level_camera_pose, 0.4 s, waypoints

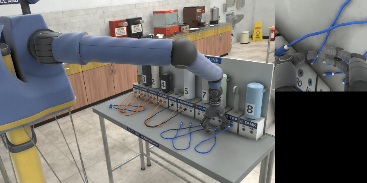R 395 775 1260, 2 100 6, -100 2 -8, 21, tips 0 -23 159, 15 21 160, -15 22 160. Camera 788, -3 36 93, 100 8 0
R599694565502600506400502492021t500500500i500500500m500500500

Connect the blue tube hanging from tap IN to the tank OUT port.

R599696565502600506400502496021
